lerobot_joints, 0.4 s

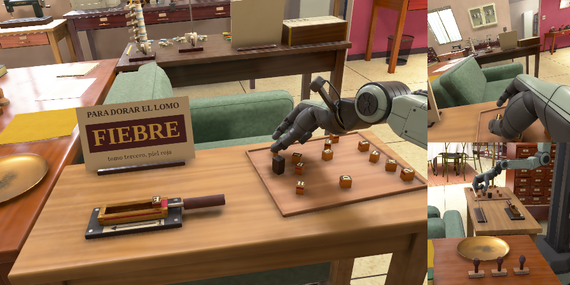R joints -12 -2 94 10 -37 48, 619 191 829, 29 65 -70, 91 -41 0, 20, tips 19 29 149, 20 84 150, 8 52 89, -13 48 80. Torso joints 696. Camera -24 452 1213, 86 -15 -49, -21 -98 -7
{"j1.pos": -12.5, "j2.pos": -2.3, "j3.pos": 94.1, "j4.pos": 9.7, "j5.pos": -36.6, "j6.pos": 47.7, "grip.pos": 18, "thumb_x.pos": 19.5, "thumb_y.pos": 28.5, "thumb_z.pos": 148.6, "index_x.pos": 19.9, "index_y.pos": 83.7, "index_z.pos": 150.2, "middle_x.pos": 8.4, "middle_y.pos": 52.0, "middle_z.pos": 89.1, "ring_x.pos": -13.4, "ring_y.pos": 48.0, "ring_z.pos": 79.8, "t1.pos": 696.3}

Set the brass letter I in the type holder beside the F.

{"j1.pos": -13.1, "j2.pos": -2.6, "j3.pos": 94.2, "j4.pos": 7.5, "j5.pos": -35.9, "j6.pos": 51.2, "grip.pos": 18, "thumb_x.pos": 19.3, "thumb_y.pos": 28.6, "thumb_z.pos": 148.6, "index_x.pos": 19.7, "index_y.pos": 83.5, "index_z.pos": 150.2, "middle_x.pos": 8.3, "middle_y.pos": 52.3, "middle_z.pos": 89.0, "ring_x.pos": -13.4, "ring_y.pos": 48.0, "ring_z.pos": 79.9, "t1.pos": 696.3}
